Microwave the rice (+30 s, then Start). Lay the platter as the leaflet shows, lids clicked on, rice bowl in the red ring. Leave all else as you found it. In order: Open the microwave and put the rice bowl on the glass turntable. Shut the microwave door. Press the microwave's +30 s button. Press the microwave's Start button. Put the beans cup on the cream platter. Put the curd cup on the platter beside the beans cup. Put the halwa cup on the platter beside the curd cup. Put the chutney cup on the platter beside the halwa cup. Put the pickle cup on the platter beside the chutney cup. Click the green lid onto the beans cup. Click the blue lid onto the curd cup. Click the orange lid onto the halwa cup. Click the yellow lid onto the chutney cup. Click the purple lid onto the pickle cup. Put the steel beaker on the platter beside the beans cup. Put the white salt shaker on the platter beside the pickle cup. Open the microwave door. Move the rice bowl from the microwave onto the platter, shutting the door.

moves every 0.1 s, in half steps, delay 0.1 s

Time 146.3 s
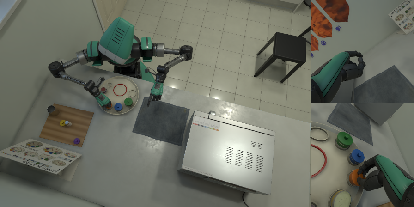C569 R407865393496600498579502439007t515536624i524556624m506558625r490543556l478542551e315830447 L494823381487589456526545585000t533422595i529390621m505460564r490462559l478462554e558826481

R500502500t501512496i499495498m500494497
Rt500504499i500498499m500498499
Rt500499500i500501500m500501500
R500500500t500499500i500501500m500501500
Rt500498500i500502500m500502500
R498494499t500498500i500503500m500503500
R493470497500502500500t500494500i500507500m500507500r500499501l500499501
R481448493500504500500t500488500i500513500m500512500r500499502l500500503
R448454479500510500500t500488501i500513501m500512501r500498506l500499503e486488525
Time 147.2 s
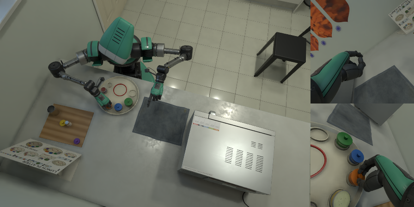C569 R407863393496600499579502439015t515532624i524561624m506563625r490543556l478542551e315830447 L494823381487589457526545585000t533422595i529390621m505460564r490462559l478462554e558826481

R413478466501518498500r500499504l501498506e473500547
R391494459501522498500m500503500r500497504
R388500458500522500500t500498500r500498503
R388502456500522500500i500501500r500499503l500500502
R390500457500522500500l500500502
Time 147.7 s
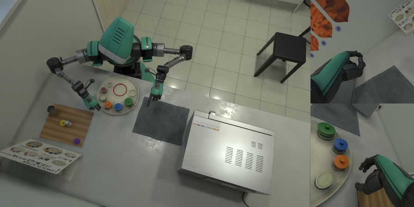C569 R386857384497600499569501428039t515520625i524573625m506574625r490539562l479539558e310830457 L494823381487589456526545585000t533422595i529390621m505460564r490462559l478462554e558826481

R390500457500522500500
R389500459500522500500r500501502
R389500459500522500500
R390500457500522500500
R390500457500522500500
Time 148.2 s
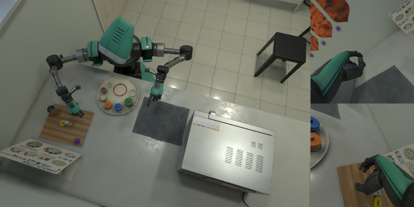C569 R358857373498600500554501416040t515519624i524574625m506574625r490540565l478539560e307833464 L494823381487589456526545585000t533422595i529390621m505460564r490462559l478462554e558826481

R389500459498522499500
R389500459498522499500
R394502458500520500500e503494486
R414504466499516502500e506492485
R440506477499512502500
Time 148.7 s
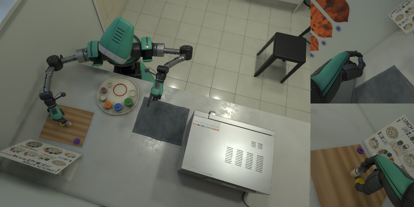C569 R330857361500600501537501407040t515519624i524574625m506574625r490540566l478539560e307833462 L494823381487589456526545585000t533422595i529390621m505460564r490462559l478462554e558826481

R470506488
hold
R500500500
hold
R500502500t500503500i500497500m500497500
R503514499498502499500t500505500i500495500m500495500
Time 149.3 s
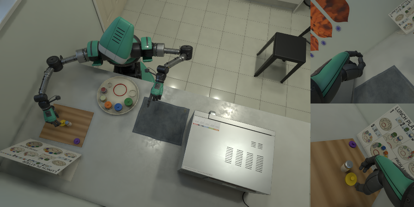C569 R322858357500600501532501405040t515519624i524574625m506574625r490540566l478539560e308832461 L494823381487589456526545585000t533422595i529390621m505460564r490462559l478462554e558826481

R504530500t500505500i500495500
R504544501t500505500i500495500m500495500
R502548501t500504500i500495500m500495500
R502546501t500501500i500499500m500499500
R502538501499500502500t500507498i499496499m500497499r500500499l500500499
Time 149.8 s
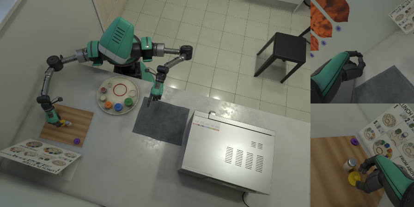C569 R323867357500600500531500405027t515526624i524567625m506567625r490540566l478539560e307834462 L494823381487589456526545585000t533422595i529390621m505460564r490462559l478462554e558826481

R500526500t500502500i500499500m500499500r499500500l501500500
R500516500t500508498i499495499m500496499r500500499l500500499
Rt501512497i499493499m500494498r500500497l501500497
R499502502t500498500i500501500m500501500r500500501l500500501
Rt500495502l500500501
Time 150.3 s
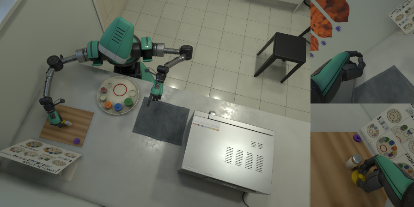C569 R323873357499600500531500405014t515533623i523562625m506563624r490540565l479539558e307835463 L494823381487589456526545585000t533422595i529390621m505460564r490462559l478462554e558826481

Rt500491502i501505501r500500502
R500502500t500498502i501500501m500499501
Rt500503501i500497501m500496501
Ri500495500
Rt500505500i500494500m500495500
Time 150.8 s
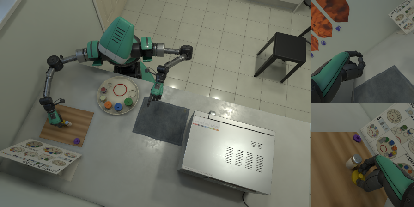C569 R323872357499600499531500405018t515531624i524564626m506564625r490540566l478539559e307835463 L494823381487589456526545585000t533422595i529390621m505460564r490462559l478462554e558826481

Rt500504499i500497499m500498499
Rt501511496i499495498m500495497r500500498l501500499
Rt501518494i498492497m499492496r500500497l501500497
Rt502518493i498492497m499492496
R500498500r500500497
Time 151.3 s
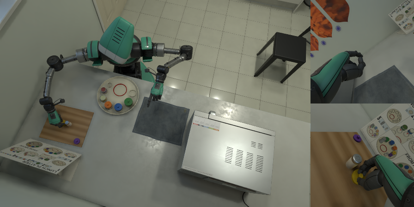C569 R323873357499600500531500405008t515536624i524559625m506560625r490540564l479539558e307835463 L494823381487589457526545585000t533422595i529390621m505460564r490462559l478462554e558826481

R500472500t502515494i499492497r500500497l501500497
R502442501
R507412505498496499500t501514495m500492497r500500497
R515398510500492500500r500501497l500500498
R529396518501486498500
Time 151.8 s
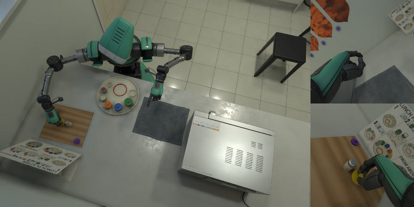C569 R324863358499600499532499405007t515537623i524558625m506559624r490540560l479539554e307833462 L494823381487589456526545585000t533422595i529390621m505460564r490462559l478462554e558826481

R544406526501480498500e504478489
R558422538500472500500t501515495r499501498l500501499e501482498
R572438548500466500500e499488502
R576464552502464501500e498496506
R577480550501462498500r500501499l500501499e497498507
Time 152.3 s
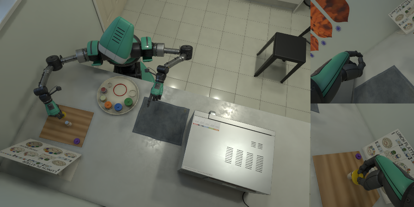C569 R335841366500600499550499414007t515537623i524558625m506559625r490541557l479540552e308829461 L494823381487589457526545585000t533422595i529390621m505460564r490462559l478462554e558826481

R579492550501462498500e496500509
R578498552501462498500
R578500552503462499500r500502499l500501499
R578502552503462499500
R581500551501462498500
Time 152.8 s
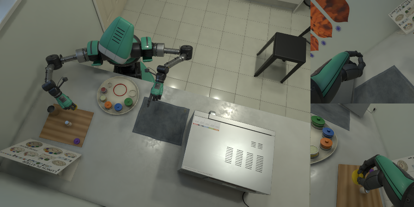C569 R355838380500600499576500435007t515537624i524558625m506559625r490542556l478541551e307829463 L494823381487589456526545585000t533422595i529390621m505460564r490462559l478462554e558826481

R581500551501462498500
R578500552501462498500
R578502552500462500500
R578500552500462500500e505492483
R581504551501462498500e509488478
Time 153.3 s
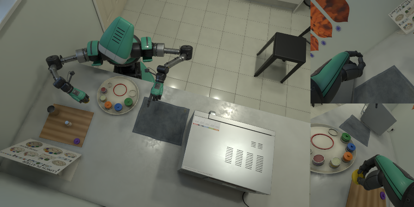C569 R375838394500600499593500464007t515537624i524558625m506559625r490543556l478542551e308829460 L494823381487589457526545585000t533422595i529390621m505460564r490462559l478462554e558826481

R579518550501462498500
R573540548501464498500
R556568537500472500500
R537586525500482500500
R518582514501492498500
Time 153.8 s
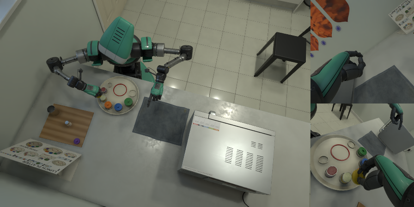C569 R393846406500600499600500495007t515537624i524558625m506559625r490543556l478542551e310829456 L494823381487589457526545585000t533422595i529390621m505460564r490462559l478462554e558826481

R506562507
R499534502
R497512501500500500500
R500500500
hold
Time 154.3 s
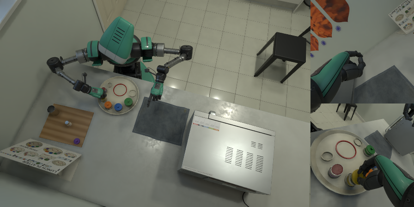C569 R395859408501600499600499499007t515537624i524558625m506559625r490543556l478542551e309832458 L494823381487589456526545585000t533422595i529390621m505460564r490462559l478462554e558826481

R500500500
R497514501
R497526501
R497528501
R498522499
R500518500
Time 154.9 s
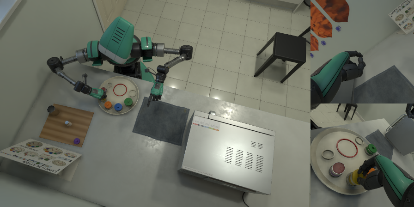C569 R395864408501600500600499499007t515537624i524558625m506559625r490543556l478542551e308833459 L494823381487589456526545585000t533422595i529390621m505460564r490462559l478462554e558826481

R500516500
R499520502
R500524500
R500524500
R500522500
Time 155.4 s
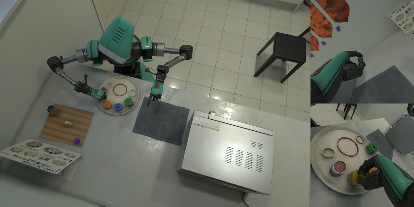C569 R395865408501600499600499498006t515537623i524558625m506559625r490543556l478542551e308834460 L494823381487589456526546585000t533422595i529390621m505460564r490462559l478462554e558826481

R500514500
R500506500
R500504500
hold
hold
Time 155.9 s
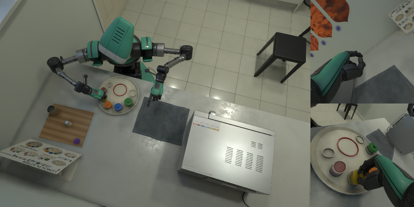C569 R395865408501600499600499499006t515537623i524558625m506559625r490543556l478542551e308834459 L494823381487589457526545585000t533422595i529390621m505460564r490462559l478462554e558826481

hold
R500504500t501512496i499495499m500494498
R500502500t500504499i500498500m500498500
Rt500499500i500501500m500501500
Rt500499500m500501500
R500502500t500498500i500502500m500502500
R500496500t500497500i500502500m500503500
R498472495t500492500i500506500m500506500r500499501l500499501
R493450486501506498500t500486500i500512500m500512500r500499502e503484493
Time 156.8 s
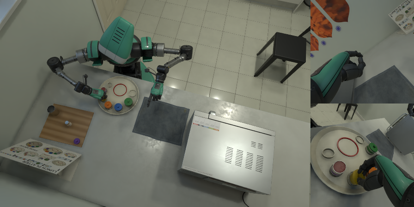C569 R395865408501600499600499499011t515535624i524560625m506562625r490543556l478542551e308834459 L494823381487589456526545585000t533422595i529390621m505460564r490462559l478462554e558826481

R478456457501518498500t500486500i500512500r500498506l501498505e506484490
R463476425500532500500t500491501r500499504l501499504e504492489
R452492408500538500500t500496501i499504500r500498507l501499506e508496484
R449500405500540500500e506498485
R451500406500540500500r500499505l500499504
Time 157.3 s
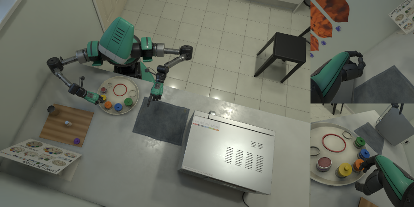C569 R389857394501600500598499480039t515520624i524573625m506574625r490541561l478540556e310831457 L494823381487589457526545585000t533422595i529390621m505460564r490462559l478462554e558826481

R451502406499540502500r500500502l500500502
R452500404499540502500l500500501
R451500406499540502500
R451500406499540502500
R452500404497540501500
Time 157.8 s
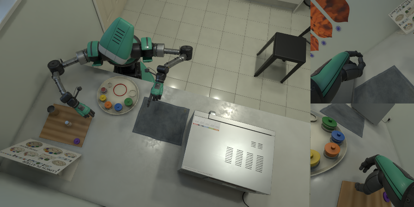C569 R377857370501600500585499447039t515520625i523574625m506574625r490540566l478539559e313831450 L494823381487589456526546585000t533422595i529390621m505460564r490462559l478462554e558827481

R454502404497540501500e525490465
R451502406499540502500e531486460
R451498406499542502500m501500500e537486456
R451500406497542501500e540490453
R453502406497540501500e547490452
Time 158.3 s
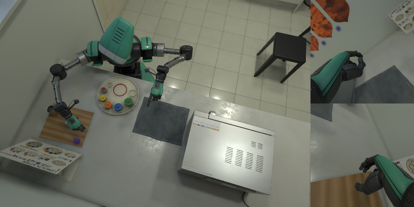C569 R365857345501600501561500421039t515520625i523574625m506574625r490540566l478539559e321828439 L494823381487589456526546585000t533422595i529390621m505460564r490462559l478462554e558826481

R455504407499538502500
R465504426499530502500
R475510449497522501500
R485508473497512501500
hold
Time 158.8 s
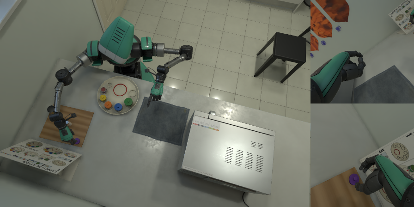C569 R356858324501600501536500407039t515520625i523574625m507574625r490540566l478539559e334826428 L494823381487589456526545585000t533422595i529390621m505460564r490462559l478462554e558826481

hold
hold
R500514500499502502500t500506500i500496500m500495500
R499530497
R498544499t500506500m500495500
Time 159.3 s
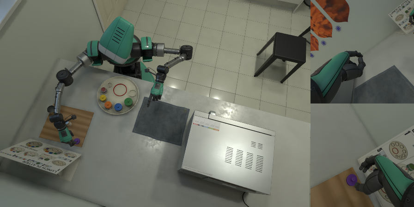C569 R355859323500600500534500406038t515520625i523573625m507573625r490540566l478539559e335827427 L494823381487589456526545585000t533422595i529390621m505460564r490462559l478462554e558826481

R498548499t500505500i500496500m500495500
R497546501499500502500
R498538499i500496500
R500524500t500503499i501500500
R502516501t500508498i500498500m499496499r500500499l501500499
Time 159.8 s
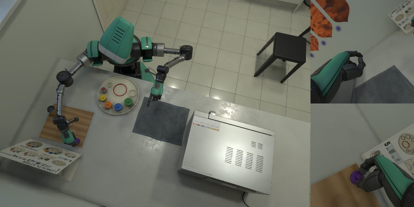C569 R355871323499600500533500406024t515528625i523567625m507566625r490540566l478539559e333831428 L494823381487589456526545585000t533422595i529390621m505460564r490462559l478462554e558826481

Rt500499500m499500500r500500501l501500500
Rt500498500
Rt500495501r500500501l500500501
Rm501501500
Rt500499501i500499500m501498500
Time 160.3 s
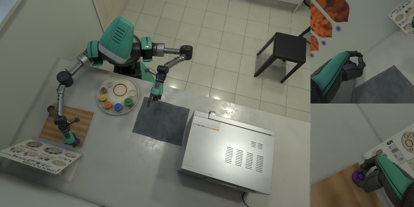C569 R355873323499600500533500406020t515530624i523565625m506565625r490540566l479539560e333832428 L494823381487589456526545585000t533422595i529390621m505460564r490462559l478462554e558826481

Rt500503500i500496500m500495500
hold
Rt500504500i500496500m500495500
Rt500504500i500496500m500495500
Rt500504500i500496500
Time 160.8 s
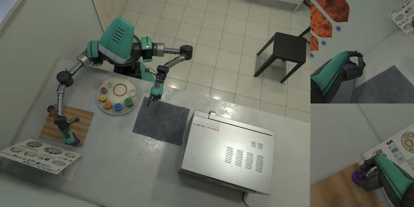C569 R355872323499600500533500406014t515532624i523561625m506560625r490540566l479539560e333832428 L494823381487589456526545585000t533422595i529390621m505460564r490462559l478462554e558826481

Rt500503499i501500500m500499499
Rt501509497i499498499m500496498r500500498l500500498
Rt501515494i499495497m500493496r500500497
Rt502517494i498493497m499492496l501500497
R500496500m499492496r500500497
R500470500t501515495i499493498r500500497l501501497
R502440505498498499500e499472502
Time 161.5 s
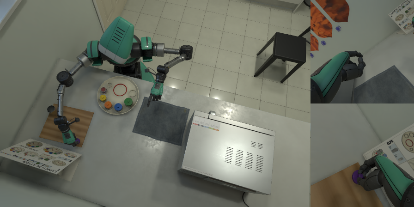C569 R355873323499600500533500406007t516536623i523559624m506558625r490540563l479539557e333832428 L494823381487589456526545585000t533422595i529390621m505460564r490462559l478462554e558826481

R510416523498490499500r500500497l500500498e489464513
R517414543500480500500r500500497l500500498
R525438562501470498500t500513496i499494498m500493497l500500498
R533468575503464499500t500515495i499493498m500492497r500501497l500500498
R533490584503462499500l500501498
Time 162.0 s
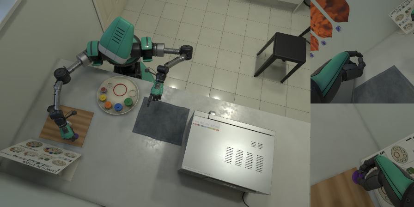C569 R358855330499600499545499411007t516536623i524558625m506558625r491540559l479540553e329826432 L494823381487589456526546585000t533422595i529390621m505460564r490462559l478462554e558826481

R535496585500462500500
R535500585500460500500t501514495r499501499e462510543
R535500585503460499500e469504540
R535500585503460499500
R537498586501460498500r500502499l500501499
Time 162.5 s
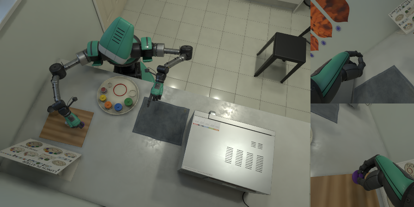C569 R366854352499600499572500431007t515536624i524558625m506558625r490541557l479541552e318829443 L494823381487589457526545585000t533422595i529390621m505460564r490462559l478462554e558826481

R537502586503460499500
R535500585503462499500
R535500585503462499500
R535500585503460499500
R535500585503460499500
